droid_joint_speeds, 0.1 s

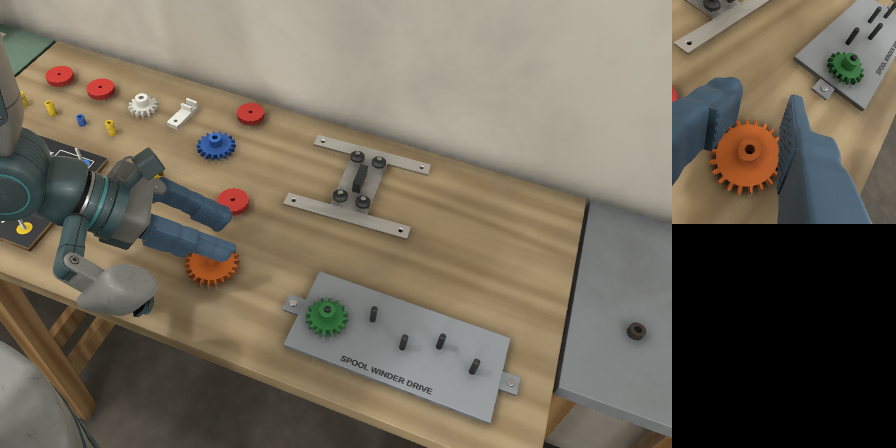R joints -26 47 143 -108 56 13, 416 -34 64, 48 -65 -59, -81 -59 0, 33. Torso joints 264. Camera 84 -362 685, 55 29 -78, 51 -86 4

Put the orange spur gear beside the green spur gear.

[-0.10, 0.08, -0.05, 0.08, -0.01, 0.04, 0.63, 0.000]
